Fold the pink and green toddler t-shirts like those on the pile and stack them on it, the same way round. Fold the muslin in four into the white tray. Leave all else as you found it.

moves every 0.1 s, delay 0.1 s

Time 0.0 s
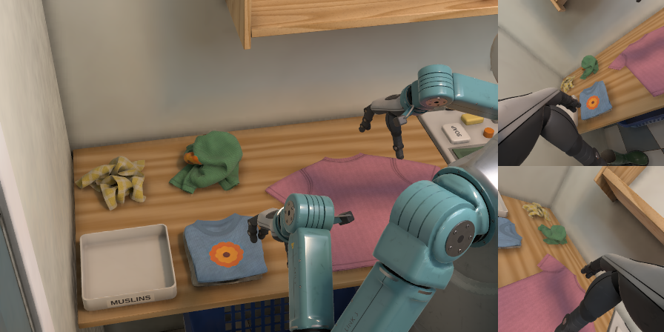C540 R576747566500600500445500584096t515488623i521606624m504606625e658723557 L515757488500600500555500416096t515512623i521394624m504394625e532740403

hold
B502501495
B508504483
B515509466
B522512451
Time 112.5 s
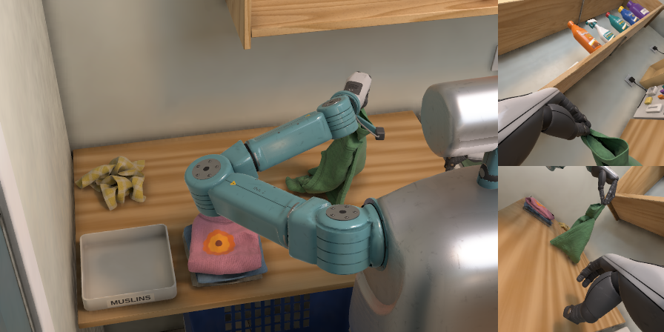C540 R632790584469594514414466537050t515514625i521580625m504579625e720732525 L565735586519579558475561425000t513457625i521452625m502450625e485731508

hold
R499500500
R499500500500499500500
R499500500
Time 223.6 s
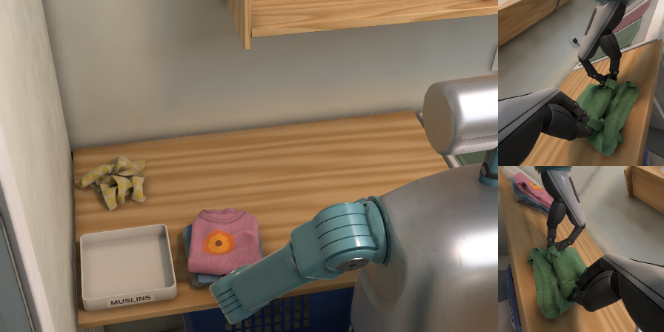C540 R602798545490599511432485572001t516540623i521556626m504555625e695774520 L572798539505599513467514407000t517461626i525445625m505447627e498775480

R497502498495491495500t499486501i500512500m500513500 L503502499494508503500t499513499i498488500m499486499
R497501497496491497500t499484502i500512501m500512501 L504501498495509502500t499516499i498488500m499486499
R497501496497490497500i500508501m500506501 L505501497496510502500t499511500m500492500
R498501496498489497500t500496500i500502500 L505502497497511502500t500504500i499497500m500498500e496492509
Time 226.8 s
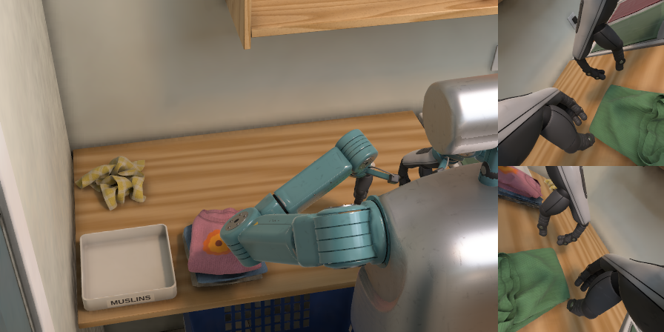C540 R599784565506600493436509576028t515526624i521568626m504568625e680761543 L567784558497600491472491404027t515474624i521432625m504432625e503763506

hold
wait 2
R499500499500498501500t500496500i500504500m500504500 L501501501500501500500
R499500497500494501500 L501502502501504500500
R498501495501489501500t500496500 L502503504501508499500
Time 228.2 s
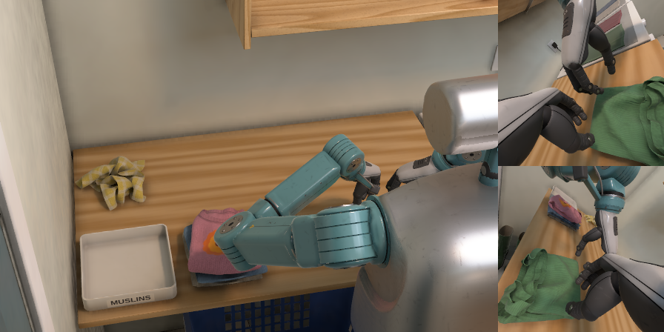C540 R594788558501600500406501534036t515521624i521572626m504572626e685761541 L570791563499600499439498421027t515474624i521432625m504432625e500763503

R492508489500481501500 L506512503501514499500
R490510489500481501500 L507513503501513499500
R489512489500482500500 L507514503501513500500
R489515489500482500500 L506517502500512500500
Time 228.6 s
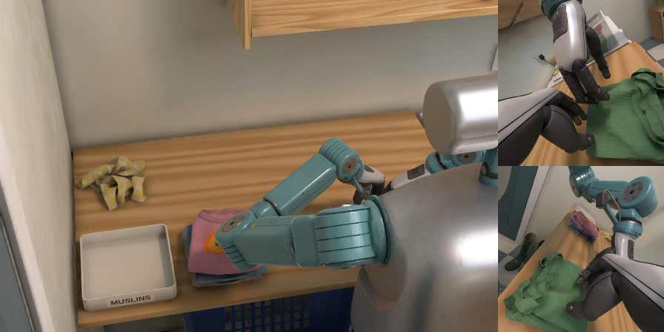C540 R591792553500600500400500506036t515521624i521572626m504572626e684761541 L572796564500600500424500435027t515474624i521432625m504432625e500763503

R490517492500483500500 L504519501500509500500
R493519496500487500500 L502518500500505500500
R495517497500492500500 L500514500
R499511492 L500508500
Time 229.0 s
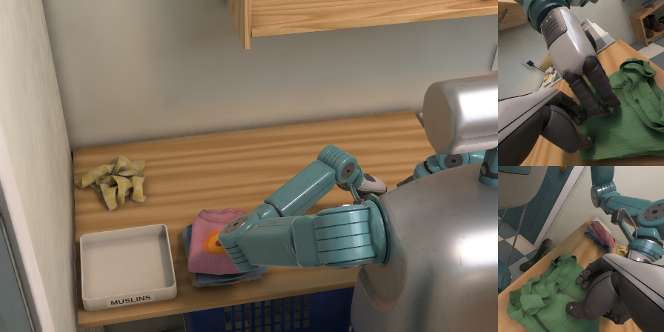C540 R587799550500600500401500485036t515521624i521572626m504572626e680762542 L574803565500600500417500444027t515474624i521432625m504432625e502764503

R502504487
R503501485
R503501484
R503501484
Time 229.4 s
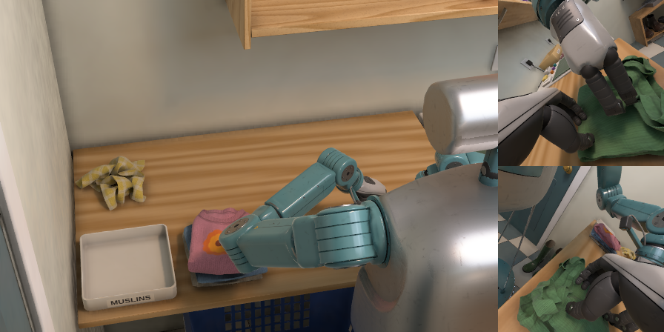C540 R588801545500600500401500483036t515521624i521572626m504572626e680764540 L574805565500600500417500444027t515474624i521432625m504432625e502765503

R504501484
R504501484
R503501484 Lt500501500
R503501484
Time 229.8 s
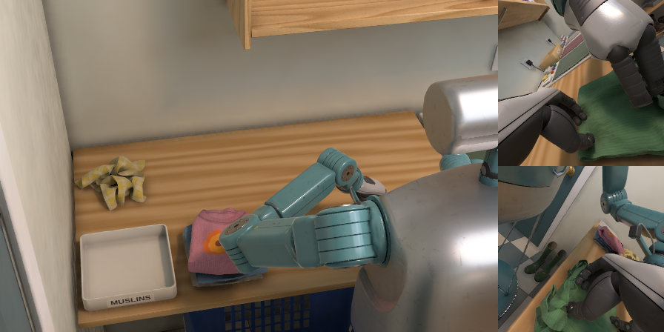C540 R589801538500600500401500483036t515521624i521572626m504572626e682766538 L574805565500600500417500444027t515474624i521432625m504432625e502765503

R503499486
R505492492500501500500 Lt500501501
R506484500500503500500
R509480506500507500500 L499497500500498500500
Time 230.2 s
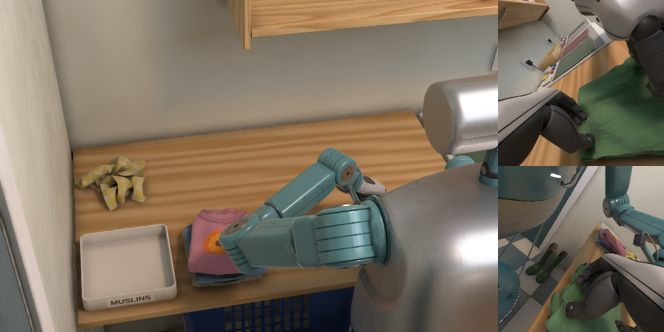C540 R591799533500600500401500485036t515521624i521572626m504572626e684767536 L574805565500600500417500444027t515474625i521432625m504432625e502765503

R511479510499510500500 L497492500500496500500
R511482513499512500500 L496488500500495500500
R510485516500514500500 L497485500500494500500e494494501
R511488520500515500500 L496484499500493500500t500499499
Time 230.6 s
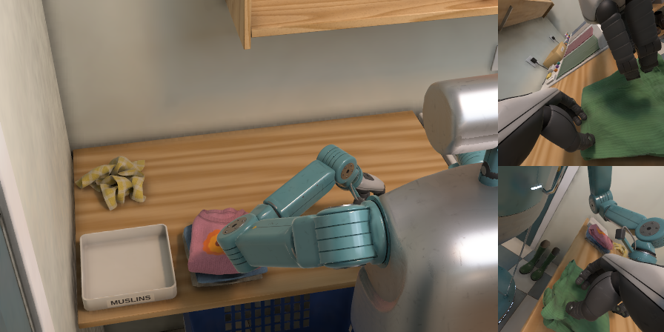C540 R595791538500600500400500500036t515521624i521572626m504572626e688763538 L572801565500600500421500439028t515475625i521432625m504432625e501764503

R510490523500514500500 L496483500500493500500
R509493527500514500500 L496484500500493500500
R508494529500514500500 L496484500500493500500
R507497525500511500500 L496487500500494500500
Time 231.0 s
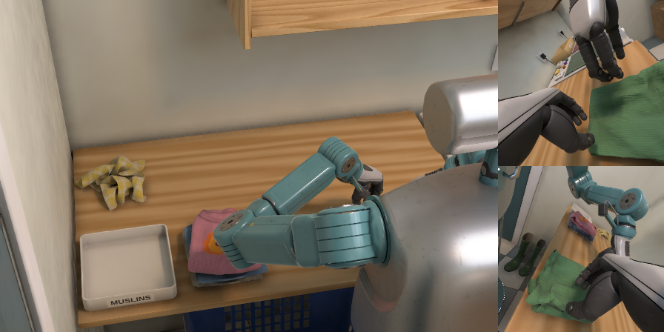C540 R599787548499600499402500521036t515521624i521572626m504572626e692761538 L571794564500600500428500431027t515474624i521432625m504432625e499762503

R505499519500508500500 L498490500500495500500
R503499511501505500500 L499494500
hold
R500500500
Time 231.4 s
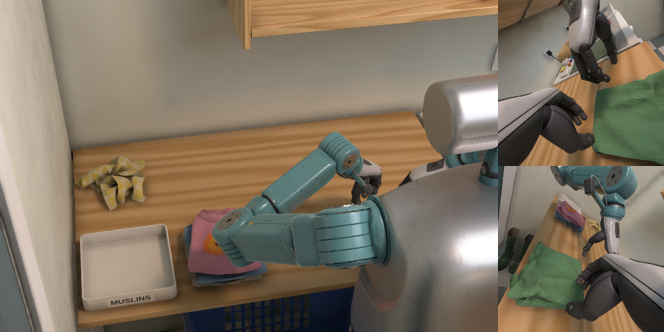C540 R601786555499600500405499532036t515521624i521572626m504572626e693760538 L570790564500600500432500427027t515474624i521432625m504432625e499761504

hold
hold
hold
R498500503499502499500t500498500i500502500m500502500 L500500500499498500500t500506500i500494500m500494500
R496501507499504499500 L499500500499496500500t500507500
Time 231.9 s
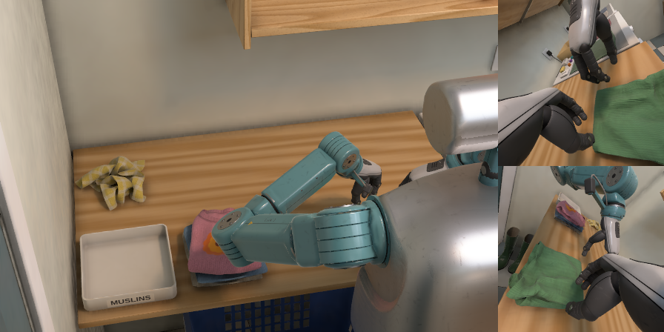C540 R601787555500600500405500532036t515521624i521572626m504572626e693760538 L570790564500600500432500427027t515474624i521432625m504432625e499761504

R494503512499508498500 L498501500498493501500i500495500m500495500
R493504515499511497500 L498502500498490501500
R492506516499512497500 L498503501497489502500
R492508516498513497500 L498504502497489502500
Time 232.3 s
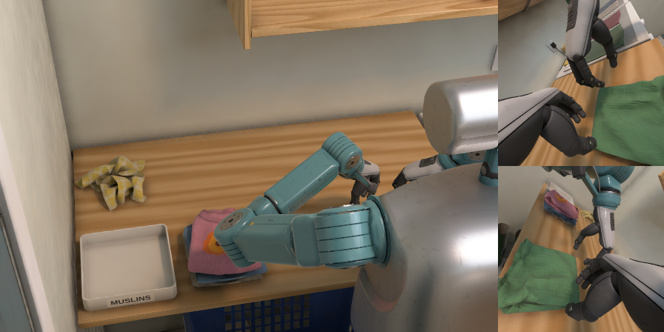C540 R599788560503600498410503544040t515520624i521574626m504574626e688761540 L569791564499600497441497419040t515481624i521426625m504426625e500762504

R492510515498513497500 L499505502497489501500
R493511514499513497500 L499506502498489501500
R494512512499513498500 L498507502498489502500
R494513511499512498500 L499508502497489502500
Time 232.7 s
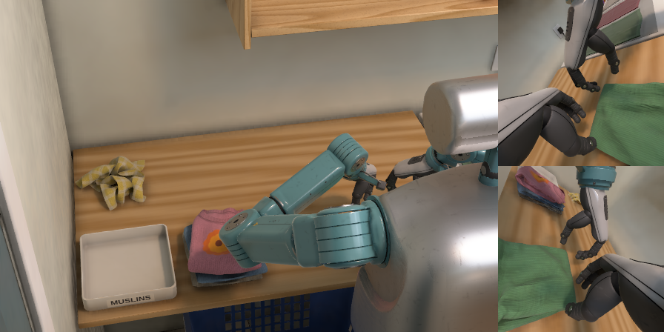C540 R595792567507600495420508560040t515520624i521574626m504574626e681763541 L568793565497600493455492411040t515481624i521426625m504426625e502763505

R495515510498512497500 L500510503497489502500
R495516509498513497500 L500513504497489502500
R496520507498512497500 L500520504497490501500
R497522505498510498500 L500526504497492501500
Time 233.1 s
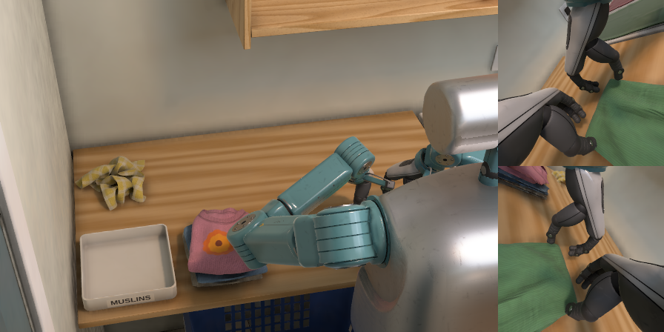C540 R593799570509599490433514573040t515520624i521574626m504574626e675765541 L568798566496599488471487405040t515481624i521426625m504426625e506765506

R499520503498506499500e497504498 L500523502498496501500
R500515501 L500515501
R501508500 L500508500
R500503499
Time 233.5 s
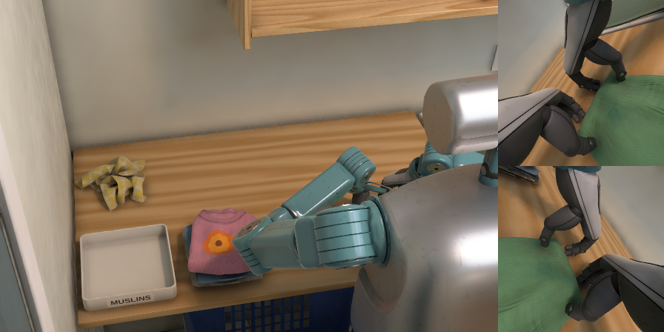C540 R593806572510599487439516578040t515519624i521574626m504574626e673767540 L568806567496599485476484404040t515481624i521426625m504426625e509768505

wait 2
Lt500500501
Rt500506500i500495500m500494500 L500501499499500500500t500495500i500504500m500505500
R501502499498500498500 L499501498498500500500
R501502498t500506500i500494500m500494500 L499502498497500501500t500494500i500504500m500505500
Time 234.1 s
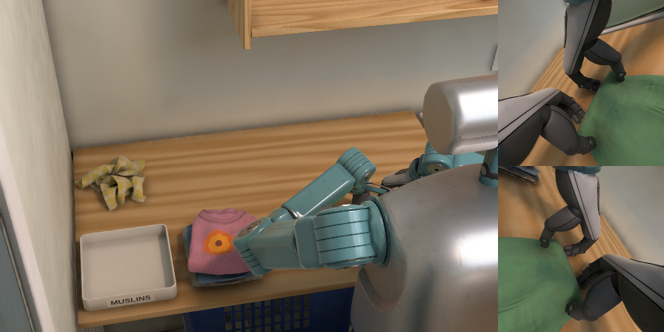C540 R593806571510599487439516578035t515521625i521572626m504571626e673767540 L568806567496599484476484404036t515479624i521428625m504428625e509768505

R502502498497500498500t500505500i500494500m500494500 L499501498496500501500i500504500m500505500
R502502497497499497500t500505500i500495500m500494500 L500502498496500501500t500496500i500504500m500505500
R502502498497499497500t500505500i500494500m500494500 L500502498497500501500t500495500i500504500m500505500
R501502498497500498500t500505500i500495500m500494500 L499502497497500501500t500495500i500504500m500505500
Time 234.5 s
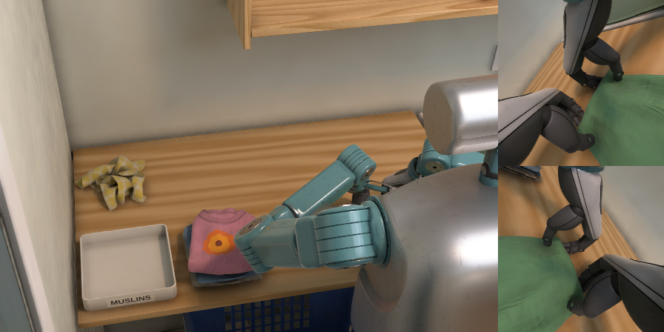C540 R593806571513598484440521577023t515527625i521565626m504564626e672767541 L568806566496598480477479405026t515475625i521433625m504435625e509768506

R502502498497500498500t500506500i500494500m500494500 L499502497497500501500t500495500m500505500
R502502498497500498500t500506500i500494500m500494500 L500502498496500501500t500495500i500504501m500505500
R502502498498500498500t500507500i500494500m500494500 L500502498496500501500t500494500m500505500
R502502498498500497500t500507499i500493499m500494499 L499502497496501501500t500494500i500505500m500506500
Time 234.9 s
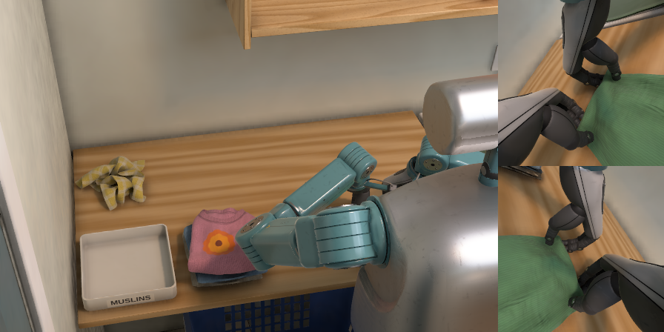C540 R594806570515597480440525576012t515531625i521559626m504557626e671766541 L568806565495597476477475406016t515470625i521437626m504441626e510767507

R502502497497500497500t500508499i500492499m500493499 L499502496497501501500t500493500i500507500m500506500
Rt500503499i500492499m500493499 L499502497497500501500t500493499i500507499m500506499
Rm500493499 Lt500492499i500507499m500507499
Rt500512497i499493497m501496498 Lt500496499i500508499m500507499
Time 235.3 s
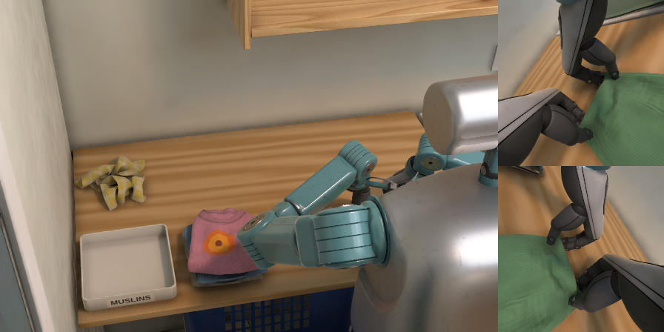C540 R594806569518596477441529576006t515532626i522554627m503551626e669766542 L568806564494596472477471407007t515466625i521442626m504446626e511767508

Rt502526491i498485493m501493495 Lm500502499
Rt503537484i497479489m501489493 Lt501487496i500507497m500505497
Rt504538482i498477489m501488493 Lt502474491i499514494m501509496
Lt504463484i498521490m501513494
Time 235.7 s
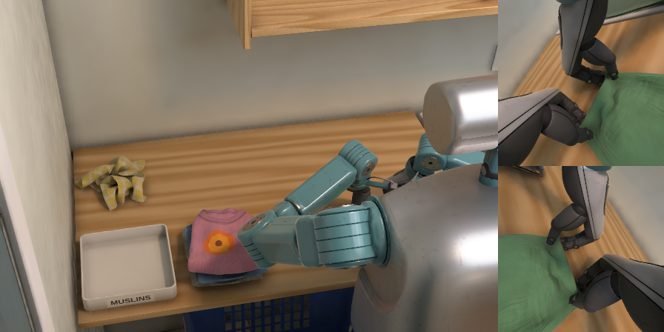C540 R594806569518596477441529576003t515534625i522552625m501551626e669766542 L568806564493596471477471407005t515466625i522445626m504447626e511767508

Lt504462482i498522489m501514493
Ri498477488 Lm501514492
Lt505463482i499522489
Rm504487493
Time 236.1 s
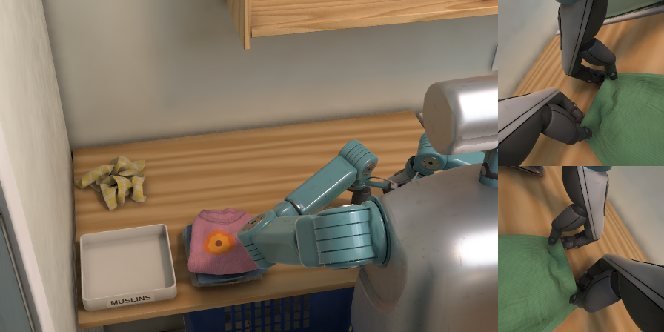C540 R594806569518596477441529576002t515535625i521553626m501551626e669766542 L568806564493596471477471407002t515464625i520446625m505447626e511767508

Rt504537483
hold
hold
Ri497476488
hold
hold
hold
Rt504537482
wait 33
R502498500 L499498500501500500500
R502494500501499501500 L499494500502500500500
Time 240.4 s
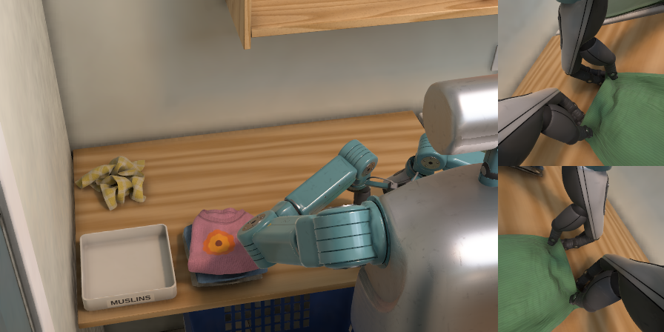C540 R594806569518596477441529576002t515535625i522553626m501552626e669766542 L568806564493596471477471407002t516464625i520446625m508447626e511767508

R501486501503499503500 L499486499504500499500
R501479501505500504500 L499478499506500498500
R501473501507500504500 L498472499508500498500
R501470502507500505500 L499470500509500498500e490492501
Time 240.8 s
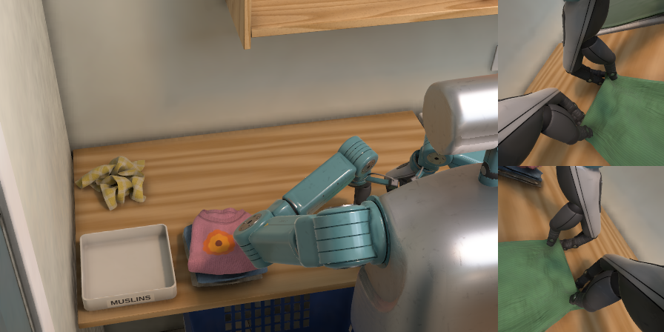C540 R594800569514597482440522577002t515536625i522553626m501552626e671765542 L568799564495597478477478405002t516464625i520446625m508447627e509766508

R501468502507500506500 L499469501509500498500
R501468502507500505500 L498469501509500498500
R501469502507500505500 L498468502509500498500
R501469502507500506500 L498469503509500498500
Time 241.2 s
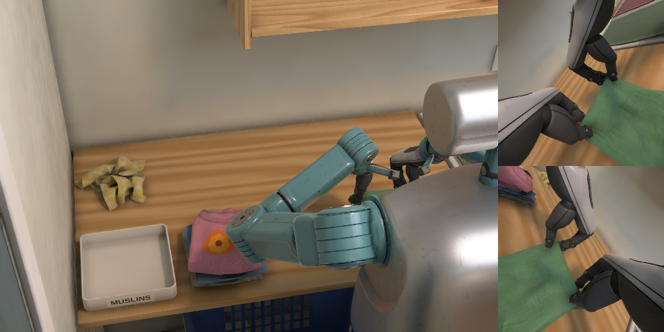C540 R594786571506600493439509578002t515536625i522553626m501552626e674763544 L567786565498600492476492403002t516463625i520446625m508447627e505763508

R501469503507499506500m504486492 L498470503508501497500
R500470505508499505500 L499470504508501497500
R499470506508499505500 L498469505509501498500
R500470507507499506500m501485492 L498470506509502498500
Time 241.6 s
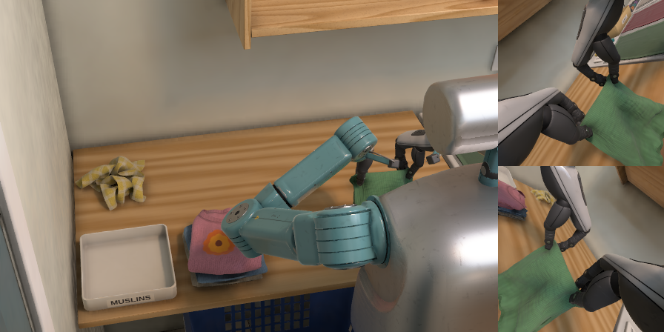C540 R594773572497600504438495578002t516536625i522553626m504553627e675760546 L567773567502600505475505403002t516463625i520446625m508447627e503760509

R500470507507498506500 L498470507509502498500
R500471507507498506500 L498470507509501497500
R499470507506498505500e504488506 L497470506508501497500
R499470506506498505500e503487507 L497470506507502498500
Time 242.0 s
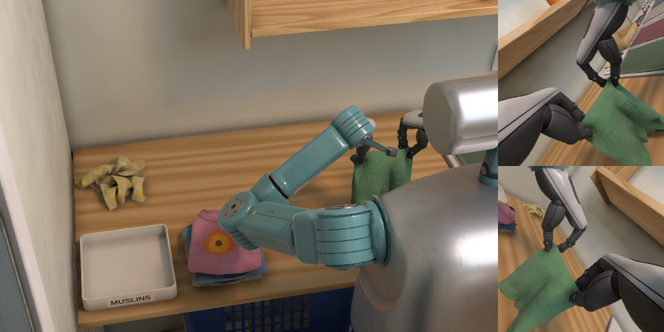C540 R593760576488598514437482575002t517536625i522553626m507553627e677756548 L566760570505598518474519405002t516463625i520446625m508447627e502756511

R499469506506498505500 L497470506507502498500
R500471506505499505500 L498471506507502498500
R500473505505499504500 L498472505507502498500
R500476504504498504500 L499476504506501498500
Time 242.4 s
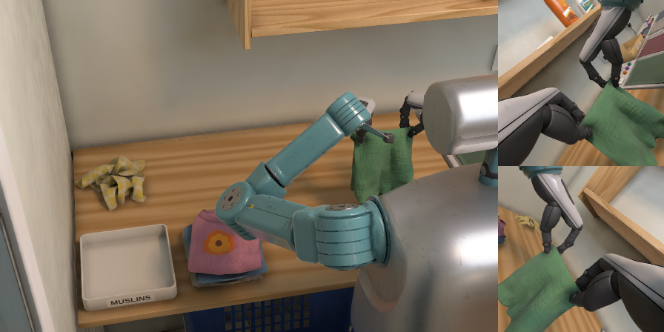C540 R593747579481596521437471572002t517536625i522554626m507553627e677751551 L565747573509596528472529409002t516463625i520446625m508447627e500752513

R500483503503498503500 L499483502504501499500
R500490503502499502500 L500489502502501499500
R500495502
hold
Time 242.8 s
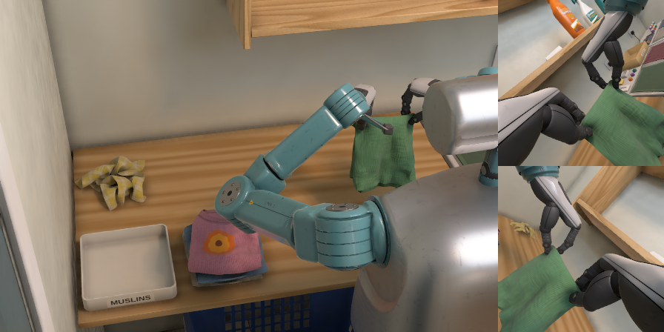C540 R592740580477594525437466570002t517537625i522554626m507553627e677748552 L565740574511594532471534411002t516463625i520446625m508447627e500749515

hold
hold
L499500500
hold
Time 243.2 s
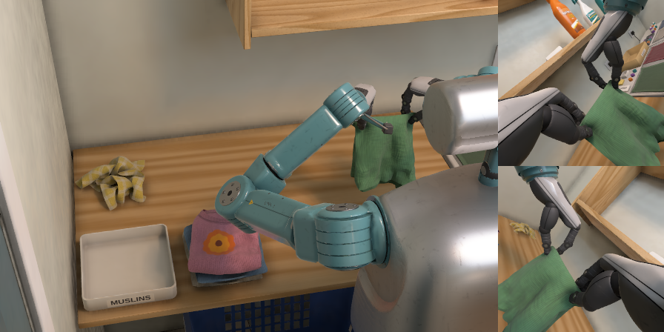C540 R592740580477594525437466570002t517537625i522554626m507553627e677748552 L565740574511594532471534411002t516463625i520446625m508447627e500749515

hold
hold
hold
hold
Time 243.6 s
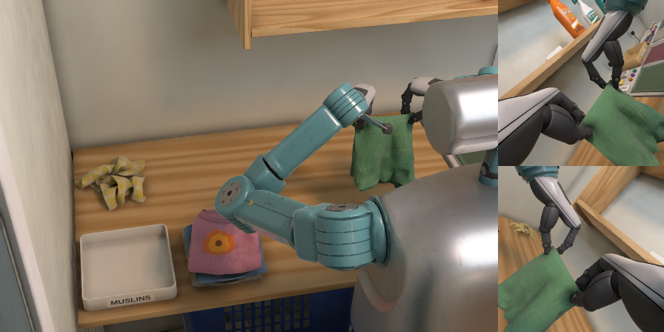C540 R592740580477594525437466570002t517537625i522554626m507553627e677748552 L565740574511594532471534411002t516463625i520446625m508447627e500749515

hold
hold
hold
hold
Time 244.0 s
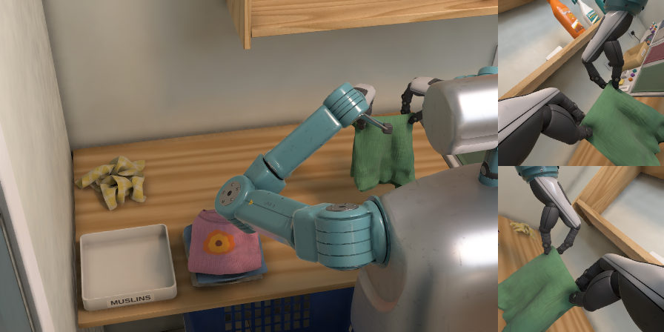C540 R592740580477594525437466570002t517537625i522554626m507553627e677748552 L565740574511594532471534411002t516463625i520446625m508447627e500749515

hold
hold
hold
hold
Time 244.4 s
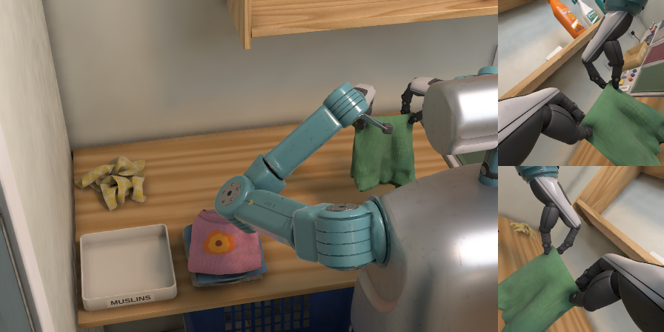C540 R592740580477594525437466570002t517537625i522554626m507553627e677748552 L565740574511594532471534411002t516463625i520446625m508447627e500749515

hold
hold
B500501501
B499504510
B496511525
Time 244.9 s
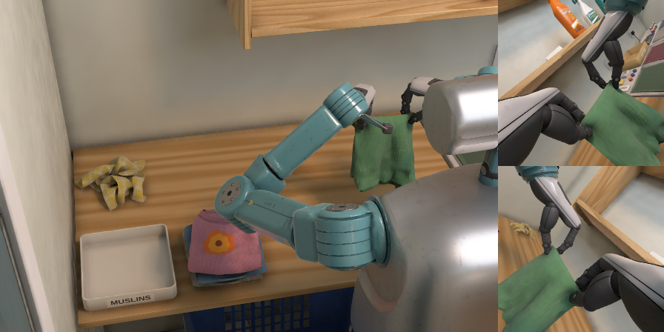C540 R592740580477594525437466570002t517537625i522554626m507553627e676748552 L565740574511594532471534410002t516463625i520446625m508447627e500749515

B492518540
B490523553
B488527562
B487529567
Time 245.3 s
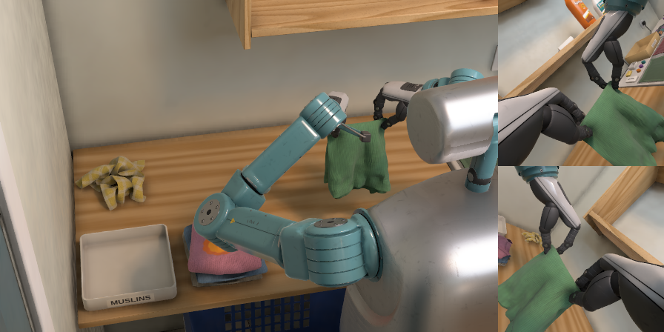C540 R572740573474594522429466562002t517537625i522554626m507553627e659748555 L546740565507594533482534408002t516463625i520446625m508447627e488749498

L500500499 B487529567
B488528564
B489524556
B492519545
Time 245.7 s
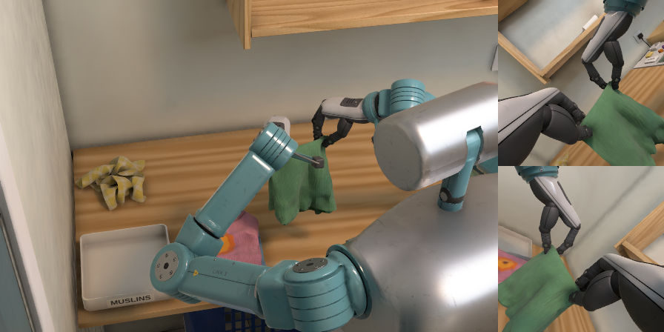C540 R538740556471594516418466546002t518537625i522554626m507553627e627748556 L514740542500594534501534406002t516463625i520446625m508446627e471749465

B495513531
B498506515
hold
hold
